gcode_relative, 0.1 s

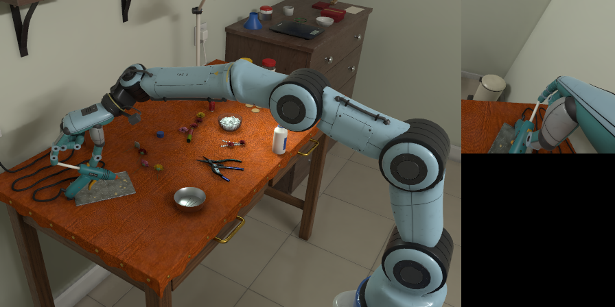R 697 723 114, -4 28 -96, -16 95 28, 49, tips 18 11 148, 18 104 149, 8 52 81, -12 48 73, -25 48 66. Camera -360 583 803, 81 -21 -54, -22 -97 4

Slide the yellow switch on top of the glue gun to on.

G91 G1 X-0.1 Y0.1 Z0.0 A0.0 B0.0 C0.0 S33.9
M100 (middle) 0.0 0.0 -1.5
M100 (ring) 0.0 1.0 -0.9
M100 (little) 0.1 0.2 -1.0
